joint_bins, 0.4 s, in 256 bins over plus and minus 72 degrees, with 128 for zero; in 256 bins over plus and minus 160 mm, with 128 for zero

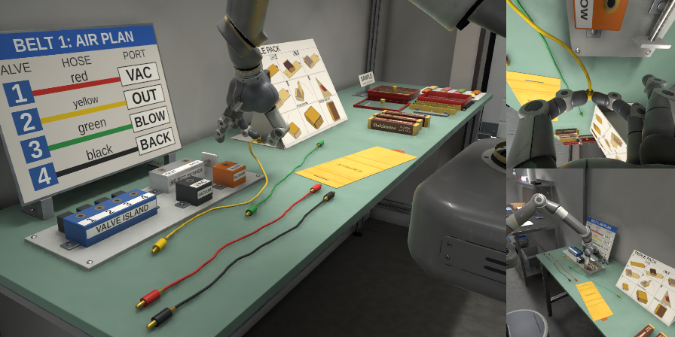R joints -10 53 -41 89 10 39 -43, 679 -292 84, 12 -40 -91, 99 8 10, 5, tips 0 -17 159, 30 98 175, 0 12 161, -30 95 177. Torso joints 803. Camera 13 598 406, 58 -75 -34, -79 -61 1

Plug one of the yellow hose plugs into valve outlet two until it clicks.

134 121 139 122 132 155 121 0 128 128 128 128 125 129 128 128 128 128 128 128 128
